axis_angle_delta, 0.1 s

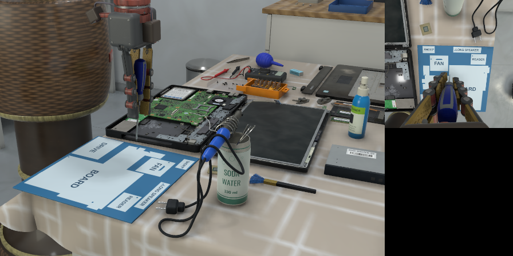R 332 -594 146, 0 0 -100, -39 -92 0, 17. Base. Camera 417 -1443 457, 2 92 -39, 100 -2 1

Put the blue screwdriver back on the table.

position: 0.0 0.0 0.0; gripper: 2.6
base: 0.0 0.0 0.0
